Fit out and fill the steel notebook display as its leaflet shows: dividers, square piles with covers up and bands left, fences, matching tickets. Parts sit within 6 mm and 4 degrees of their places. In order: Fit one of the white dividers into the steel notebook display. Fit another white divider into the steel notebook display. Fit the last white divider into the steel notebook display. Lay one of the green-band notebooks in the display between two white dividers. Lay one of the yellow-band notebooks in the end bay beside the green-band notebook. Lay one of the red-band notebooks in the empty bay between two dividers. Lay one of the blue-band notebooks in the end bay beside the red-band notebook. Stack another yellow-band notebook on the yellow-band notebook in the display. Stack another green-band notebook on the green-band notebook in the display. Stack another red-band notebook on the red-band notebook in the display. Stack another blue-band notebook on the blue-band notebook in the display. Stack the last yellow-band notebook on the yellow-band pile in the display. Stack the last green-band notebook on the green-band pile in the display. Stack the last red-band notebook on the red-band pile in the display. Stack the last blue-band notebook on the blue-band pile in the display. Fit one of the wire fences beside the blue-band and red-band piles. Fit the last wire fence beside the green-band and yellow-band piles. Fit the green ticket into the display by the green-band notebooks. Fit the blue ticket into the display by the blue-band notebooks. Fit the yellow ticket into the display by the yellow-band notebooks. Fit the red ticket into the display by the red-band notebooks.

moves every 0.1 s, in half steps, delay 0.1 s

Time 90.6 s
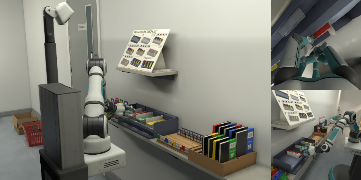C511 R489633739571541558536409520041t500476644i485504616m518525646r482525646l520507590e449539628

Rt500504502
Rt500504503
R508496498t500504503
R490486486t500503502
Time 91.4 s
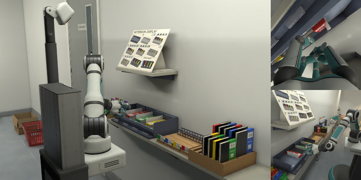C511 R480625733571540558536409519040t500478647i485504616m518525646r482525646l520507590e446533622

R448436465
R471462479
hold
hold
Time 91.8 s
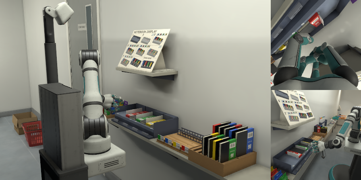C511 R471615726571540558536409519041t500476646i485504616m518525646r482525646l520507590e442526612

hold
hold
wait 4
B501498500
B502491500
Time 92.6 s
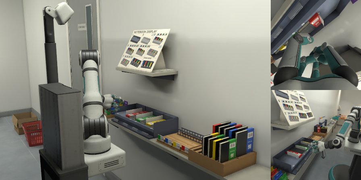C511 R471615727571540558536409519041t500476646i485504616m518525646r482525646l520507590e442526612

B504481500
B506472500
B509463500
B511455500
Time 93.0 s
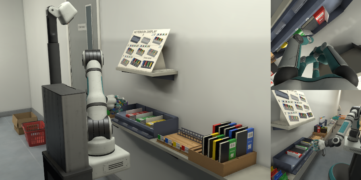C511 R478615720571540558536409519041t500476646i485504616m518525646r482525646l520507590e448526606

B512448500
B513443500
B514439500
B515436500
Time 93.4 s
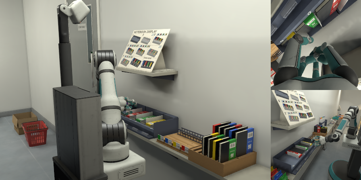C511 R495615703571540558536409519041t500476646i485504616m518525646r482525646l520507590e465526591

B516435500
B516435500
B515437500
B514440500
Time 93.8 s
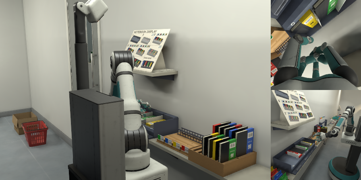C511 R517615683571540558536409519041t500476646i485504616m518525646r482525646l520507590e486526571

B513445500
B511451500
B509458500
B508466500
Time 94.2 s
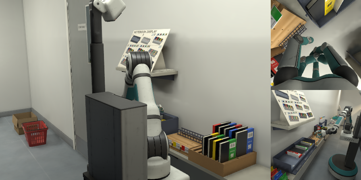C511 R535615666571540558536409519041t500476646i485504616m518525646r482525646l520507590e504526554

B506475500
B504484500
hold
hold
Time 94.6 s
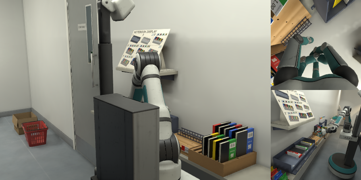C511 R542615660571540558536409519041t500476646i485504616m518525646r482525646l520507590e513526546

hold
hold
hold
hold
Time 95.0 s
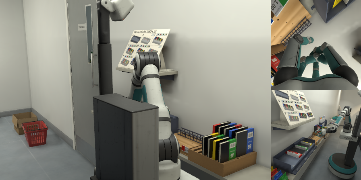C511 R541615660571540558536409519041t500476646i485504616m518525646r482525646l520507590e513526545

hold
hold
R529488479480498503500
R559478458458496506500
R573472448453494509500
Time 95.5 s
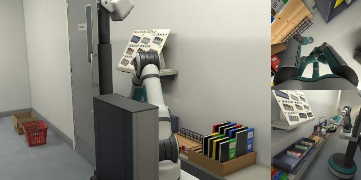C511 R544615658571544555536410525041t500476646i485504616m518525646r482525646l520507590e515525543

R573474448453490509500
R575476448455486511500
R574476446458484512500
R574476444460482511500
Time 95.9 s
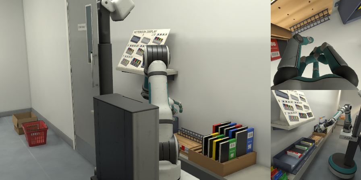C511 R560610647563566541539428557041t500476646i485504616m518525646r482525646l520507590e523518532

R575476442460478513500
R576476439465476514500
R578476437467472516500
R577478433469470517500
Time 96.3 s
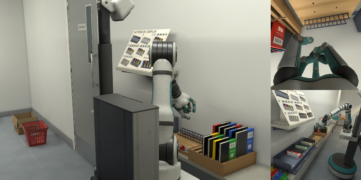C511 R576605634550582529534451581041t500476646i485504616m518525646r482525646l520507590e528515523

R576478431473468516500
R576480431478464517500
R576480431480462518500
R575482427485462519500
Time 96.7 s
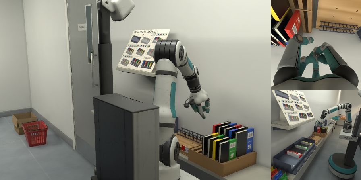C511 R593601619532592522516472595041t500476646i485504616m518525646r482525646l520507590e532514516

R574484425489460520500
R578486422495456518500
R579488418499454519500
R578494414503452520500
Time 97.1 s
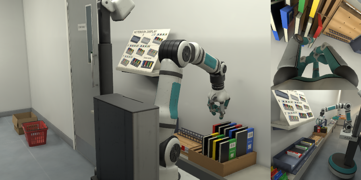C511 R609598603511597521490480598041t500476646i485504616m518525646r482525646l520507590e538514514

R579502413510448520500
R577512418513450517500
R567520429516458514500
R546520448515470510500
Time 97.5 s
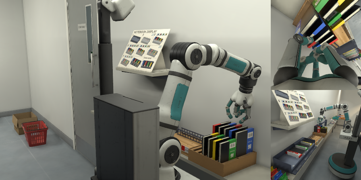C511 R624598586490596526462472588041t500476646i485504616m518525646r482525646l520507590e550517514

R522510473507486504500
hold
R498498499
R498500499500500500500
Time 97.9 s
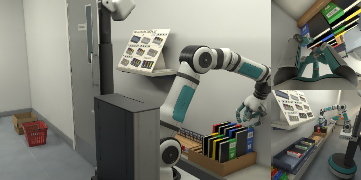C511 R632601578479593531449462577041t500476646i485504616m518525646r482525646l520507590e557519514

hold
hold
R499514498
R498530499
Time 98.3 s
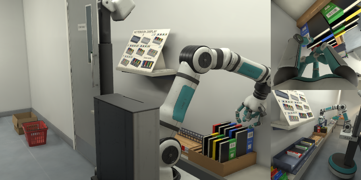C511 R632602578479593531449462577041t500476646i485504616m518525646r482525646l520507590e557519514

R498534499
R499528496
R499526496
R499526498
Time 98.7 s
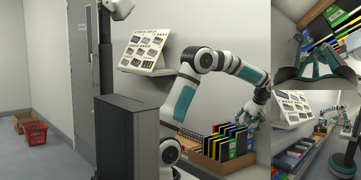C511 R632609578479593531449462577041t500476646i485504616m518525646r482525646l520507590e558520514

R499526498
R499524498
R499514498
hold
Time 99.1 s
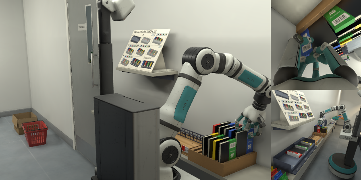C511 R632615578479593531449462577041t500476646i485504616m518525646r482525646l520507590e560521515

hold
Rt500509501m496494501r504494501
Rt500515497
Rt500518494m493489495r508489495
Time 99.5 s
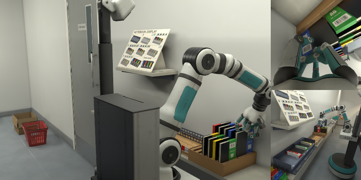C511 R632615578479593531449462577035t500480647i485504616m516523647r483523647l520507590e560521515

Rt500521490m492487493r509488493
Rt500519489m492488493r509488493
Rt500519489m492488492r508488492
Rt500522484
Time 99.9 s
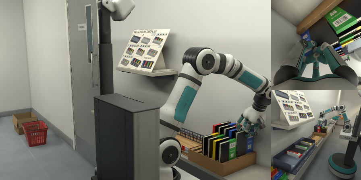C511 R632615578479593531449462577019t500492644i485504616m512519645r488519646l520507590e560521515

Rt500523484
Rm493487492r507487492
Rm494486492r507486492
Rm494484492r507485492
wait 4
R498496499
hold
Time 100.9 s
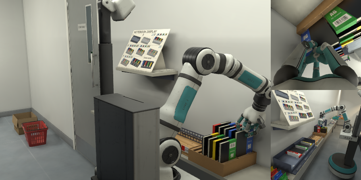C511 R632615578479593531449463578020t500495645i485504616m512521646r488521646l520507590e560521515

hold
hold
R498468499
R498440499
R499426498
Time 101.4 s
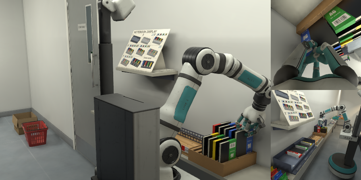C511 R632613578479593531449463578020t500495645i485504616m512521646r488521646l520507590e559520515

R499426498500498500500
R496418495495498495500
R491412490490496486500
R476404475483494476500
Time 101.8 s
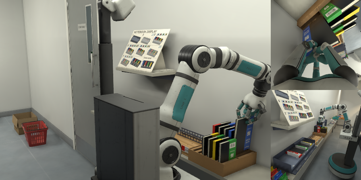C511 R632599578480593530448464578019t500495645i485504616m512520646r488520646l520507590e555518513

R464400460478494467500
R462400455489494470500
R463408456504494478500
R458430460518496489500
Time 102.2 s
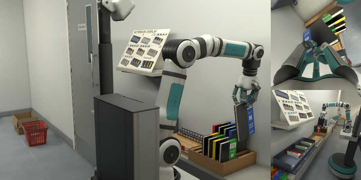C511 R625576571501598518439486578018t500494645i485504616m512519645r489520645l520507590e538513506

R450452468529498498500
R453470482538500502500
R462482496542502501500
R479492500529502500500
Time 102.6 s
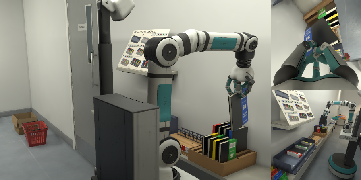C511 R617565565505594533437477574018t500494645i485504616m512519645r489520645l520507590e522511496

R493496498510502499500
hold
hold
hold
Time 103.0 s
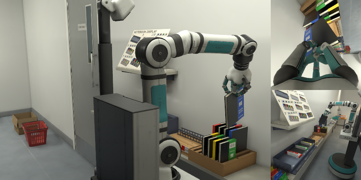C511 R613563566506587548438465570018t500494645i485504616m512519645r489520645l520507590e516511494

hold
R499500498
hold
hold
hold
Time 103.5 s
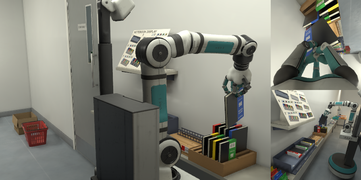C511 R613564566506587548438466571018t500494646i485504616m512519645r489520645l520507590e516511494

hold
B499504500
B498511500
B496518500
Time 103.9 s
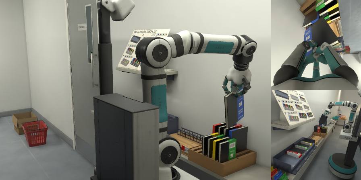C511 R612564566506587548438465570018t500494645i485504616m512519645r489520645l520507590e516511494

B494525500
B492532500
B491538500
B490544500
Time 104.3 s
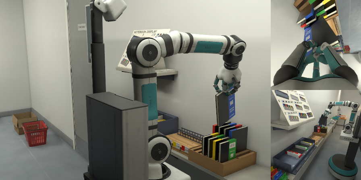C511 R603564575506587548438465570018t500494645i485504616m512519645r489520645l520507590e508511502

B489548501
B488552501
B488555500
B487557500
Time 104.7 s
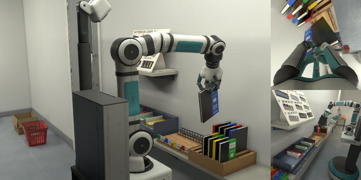C511 R587564591506587548438465570018t500494645i485504616m512519645r489520645l520507590e492511516

R499498498 B486558500
B486558500
B487557500
B488555501
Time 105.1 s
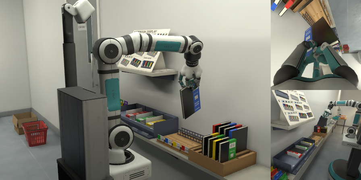C511 R567564609506587548438466570018t500494645i485504616m512519645r489520645l520507590e473511534

B488553501
B489549500
B490544500
B491539500
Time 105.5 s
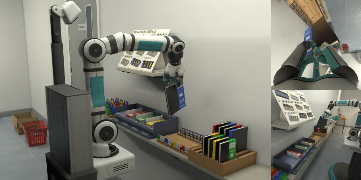C511 R550564625506587548438466570018t500494645i485504616m512519645r489520645l520507590e456511551

B492533500
B494526500
B496519500
B497512500
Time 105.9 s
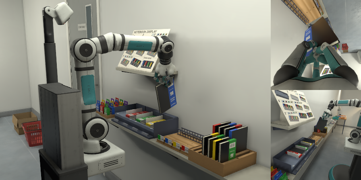C511 R540564635506587548438466570018t500494645i485504616m512519645r489520645l520507590e445511562

hold
hold
hold
hold
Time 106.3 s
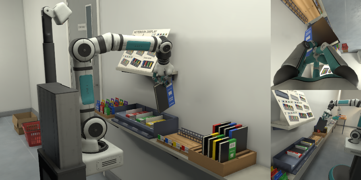C511 R539564636506587548438465570018t500494645i485504616m512519645r489520645l520507590e442511564

hold
hold
hold
R477506527495488495500
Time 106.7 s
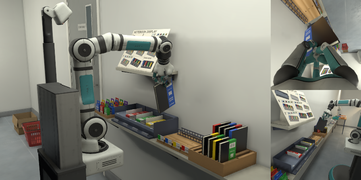C511 R539564636506587548438466570018t500494645i485504616m512519645r489520645l520507590e442511564

R452514557487476489500
R437518578481468485500
R429520587481464483500
R424520590482464482500
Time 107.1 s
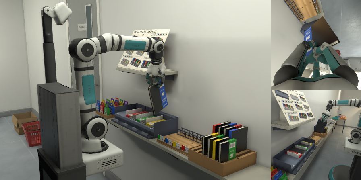C511 R528568649506592539423479560018t500494645i485504616m512519645r489520645l520507590e444511563

R426520591484464480500
R428522593486464479500
R433522596485466477500
R438520598487470475500
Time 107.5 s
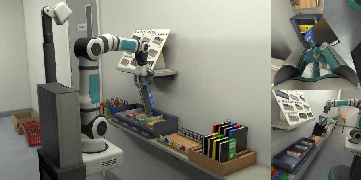C511 R512573670512595528408500538018t500494646i485504616m512519645r489520645l520507590e449511566

R444520603490472474500
R446520604492474471500
R451522605493476469500
R451522605495476468500
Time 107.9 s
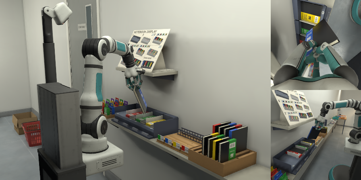C511 R500578694527594523404523517018t500494646i485504616m512518645r489519645l520507590e454512580

R451522605495476468500
R453524605495478466500
R455526604497478466500
R455526604498476465500
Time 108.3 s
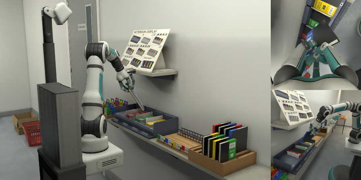C511 R490584718545586524412547499017t500494646i485504616m512518645r489519645l520507590e453517599

R456526604498476463500
R459526605500476463500
R461528605502476464500
R461528605504476463500
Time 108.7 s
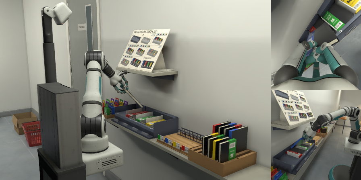C511 R481590743562572532429569482017t500494646i485504616m512518644r489519645l520507590e448528619

R460528603504476463500
R465526589505478465500
R472520570505480472500
R486508537503488482500
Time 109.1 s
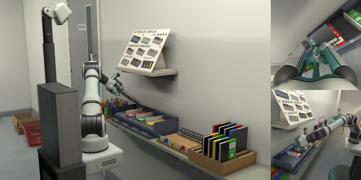C511 R472597765571554544453584473016t500493646i485504616m512517644r489518644l520507590e441544635

hold
R505494495
hold
R501496498502500499500
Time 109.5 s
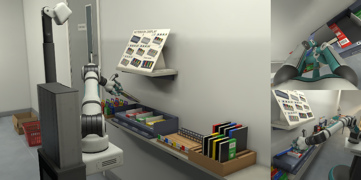C511 R471597768572550547458586473016t500492647i485504616m512517644r489518644l520507590e440548638

hold
R498508494503500497500
R491526490508502492500
R486540487512502490500
R484544488514502490500
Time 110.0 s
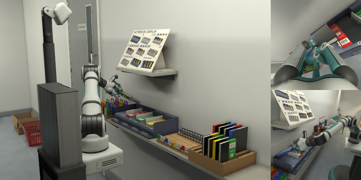C511 R471600768574547548460588475016t500493647i485504616m512517644r490518644l520507590e439548638

R489544491512502490500
R494552493
R496554495501502498500
R499552496
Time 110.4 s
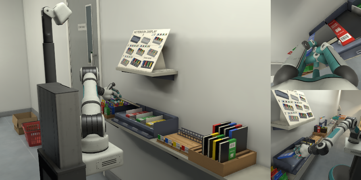C511 R468611766577539550464592482016t500492646i485504616m512516644r490518644l520507590e437551640

R496548495
R492544492
R486544487
R484546486
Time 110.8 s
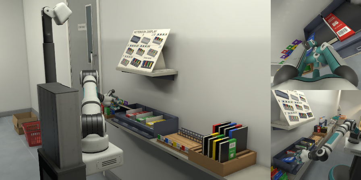C511 R467623766577539550465592482016t500493646i485504616m512517644r490518644l520507590e436556643

R486548487
R489546491
R492538492
R494532493
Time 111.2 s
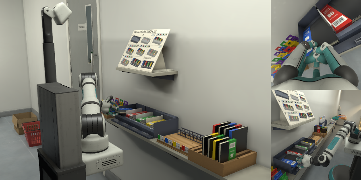C511 R464634764578539550465592483018t500495645i485504616m512520646r490521646l520507590e434560644

R496520495
R499508496
hold
hold
